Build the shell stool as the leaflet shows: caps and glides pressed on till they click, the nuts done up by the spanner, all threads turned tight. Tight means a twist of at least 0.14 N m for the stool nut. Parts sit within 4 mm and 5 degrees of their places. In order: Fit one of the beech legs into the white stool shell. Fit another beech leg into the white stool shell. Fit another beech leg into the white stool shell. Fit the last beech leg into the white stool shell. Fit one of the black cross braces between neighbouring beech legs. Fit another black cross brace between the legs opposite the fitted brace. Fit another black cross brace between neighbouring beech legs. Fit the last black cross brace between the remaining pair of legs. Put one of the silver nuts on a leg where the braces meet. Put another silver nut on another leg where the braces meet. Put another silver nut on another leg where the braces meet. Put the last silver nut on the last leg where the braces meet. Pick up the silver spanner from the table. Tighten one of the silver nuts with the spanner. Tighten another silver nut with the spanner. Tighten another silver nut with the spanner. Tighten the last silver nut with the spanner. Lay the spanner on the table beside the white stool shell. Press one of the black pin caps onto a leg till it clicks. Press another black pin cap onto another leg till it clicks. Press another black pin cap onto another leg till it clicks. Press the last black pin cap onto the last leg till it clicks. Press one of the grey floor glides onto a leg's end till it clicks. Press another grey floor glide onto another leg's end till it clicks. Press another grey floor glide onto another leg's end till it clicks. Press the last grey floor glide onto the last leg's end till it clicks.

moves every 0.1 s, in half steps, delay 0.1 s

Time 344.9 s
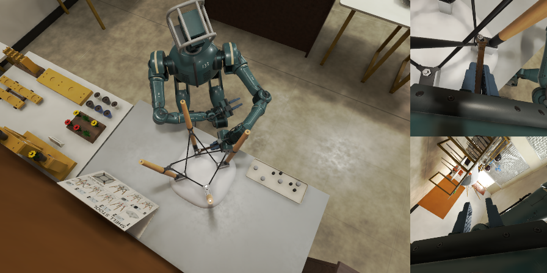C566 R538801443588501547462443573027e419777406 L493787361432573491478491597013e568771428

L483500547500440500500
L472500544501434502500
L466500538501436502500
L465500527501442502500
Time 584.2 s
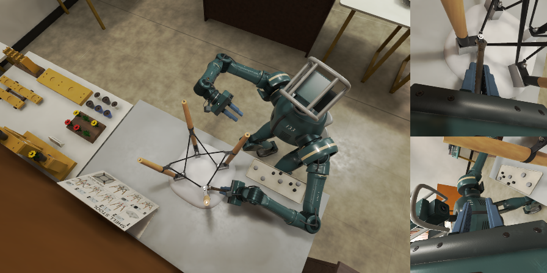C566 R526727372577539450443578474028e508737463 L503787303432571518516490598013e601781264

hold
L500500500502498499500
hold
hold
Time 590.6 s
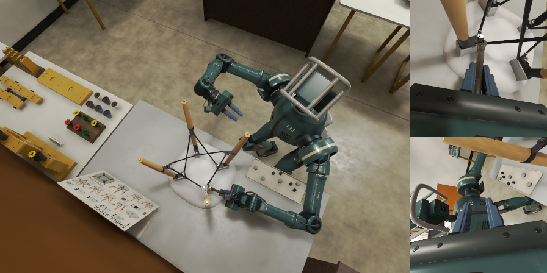C566 R526727372577539449443578474028e508737463 L503787301434571525526491596013e603779263

L500500528502464499500
hold
hold
hold
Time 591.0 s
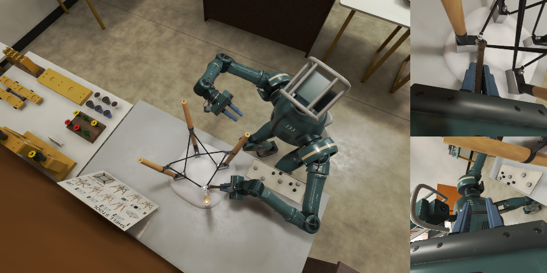C566 R526727372577539450443578474028e508737463 L503787305431571515511490599013e601779263

L500500512501486502500
L499500526501470502500
L497500532498464501500
L495500528500466500500
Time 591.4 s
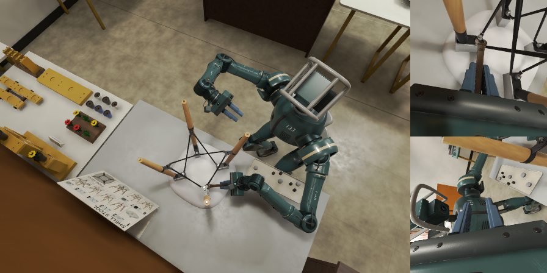C566 R526727372577539449443578474028e508737463 L503787309429570502492490599013e595780265

L492502523500470500500
L491500517500476500500
L492498509502484499500
L493500500
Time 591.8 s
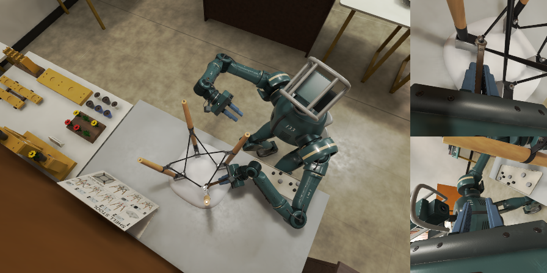C566 R526727372577539449443578474028e508737463 L501787312430570488473490596013e586780269

L497500490501508502500
L499500482501520502500
L503500473500534500500
L503498466499546498500
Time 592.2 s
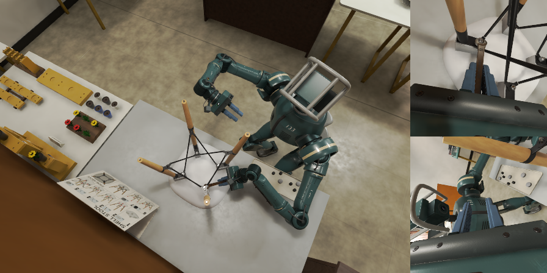C566 R526727372577539449443578474028e508737463 L501787309429570499488489599013e593780266

L502498460500552500500
L499498462498552501500
L494498462497554502500
L489498465496554500500
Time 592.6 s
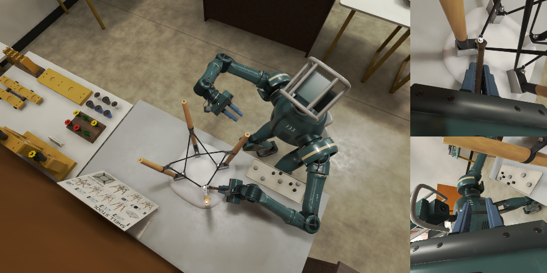C566 R526727372577539449443578474028e508737463 L501787300435571529530488595013e601779263

L485500465498554501500
L481500467497552502500
L479500471497550502500
L481500474497546502500
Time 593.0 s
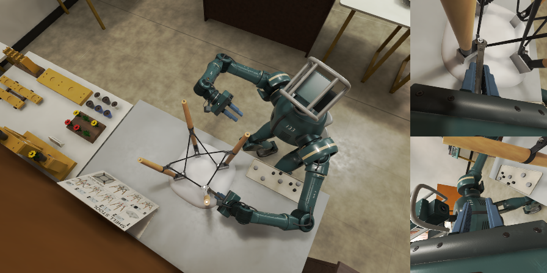C566 R526727372577539449443578474028e508737463 L497787293453571552566489575013e591778266

L492500482498528501500
L509500492498502501500
L526500508498472501500
L533500525498450501500
